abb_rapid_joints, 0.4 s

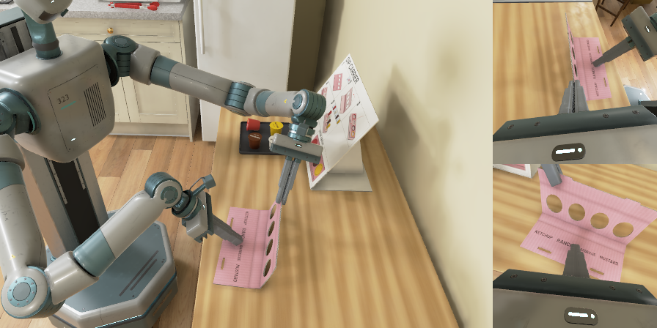R joints 58 33 -56 114 -131 80 32, 679 -79 20, 54 36 -76, 56 -83 0, 0. L joints 73 17 -45 67 -97 95 -24, 750 43 94, 1 -57 -82, -92 -33 22, 2. Torso joints 578. Base. Camera 990 -668 834, -34 69 -64, 89 45 2
T_ROB_R: MoveAbsJ [58.2,33.4,-55.5,114.5,-131.5,79.6,31.9], vmax, fine, tool0;
T_ROB_R: g_MoveTo 0.0;
T_ROB_L: MoveAbsJ [72.9,17.0,-44.8,66.7,-96.6,94.5,-24.5], vmax, fine, tool0;
T_ROB_L: g_MoveTo 2.2;
Set_torso [577.6];
Set_base [0.0,0.0,0.0];

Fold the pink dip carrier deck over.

T_ROB_R: MoveAbsJ [57.3,33.0,-56.2,112.9,-132.2,78.5,31.2], vmax, fine, tool0;
T_ROB_L: MoveAbsJ [69.7,21.9,-47.3,91.3,-108.1,90.1,-15.7], vmax, fine, tool0;
T_ROB_L: g_MoveTo 0.2;
Set_torso [576.2];
